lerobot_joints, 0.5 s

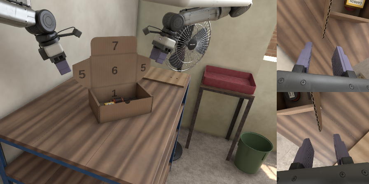R joints 26 63 -74 133 43 -58 -5, 272 -209 1025, 9 34 -94, 96 -26 0, 42. L joints 59 51 -97 113 73 -55 -45, 381 182 1025, -9 -33 -94, -96 27 0, 43. Torso joints 591. Base. Camera -322 477 1329, 63 -62 -47, -67 -74 8
{"right_j1.pos": 26.1, "right_j2.pos": 63.4, "right_j3.pos": -74.3, "right_j4.pos": 132.6, "right_j5.pos": 42.7, "right_j6.pos": -57.7, "right_j7.pos": -4.7, "right_grip.pos": 45, "left_j1.pos": 58.8, "left_j2.pos": 51.5, "left_j3.pos": -96.5, "left_j4.pos": 112.7, "left_j5.pos": 73.3, "left_j6.pos": -55.1, "left_j7.pos": -44.7, "left_grip.pos": 45, "t1.pos": 590.8, "forward.pos": 0.0, "left.pos": 0.0, "turn_left.pos": 0.0}

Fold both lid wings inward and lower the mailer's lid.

{"right_j1.pos": 26.4, "right_j2.pos": 61.1, "right_j3.pos": -74.2, "right_j4.pos": 132.6, "right_j5.pos": 41.8, "right_j6.pos": -59.8, "right_j7.pos": -3.3, "right_grip.pos": 45, "left_j1.pos": 58.9, "left_j2.pos": 49.9, "left_j3.pos": -96.9, "left_j4.pos": 113.2, "left_j5.pos": 71.9, "left_j6.pos": -55.3, "left_j7.pos": -42.1, "left_grip.pos": 45, "t1.pos": 590.5, "forward.pos": 0.0, "left.pos": 0.2, "turn_left.pos": 0.0}
